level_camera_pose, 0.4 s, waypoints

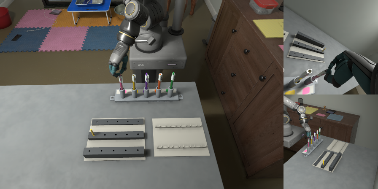R -91 456 452, -7 99 -8, -63 -10 -77, 0, tips 15 30 91, 16 44 92, 5 37 58. Base. Camera 602, -1 79 62, 100 2 0
R477614363493599492437490423000t500500500i500500500m500500500 B500500500

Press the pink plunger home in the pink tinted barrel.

R477615363493599492437490423000t502516491i503486490m500500498
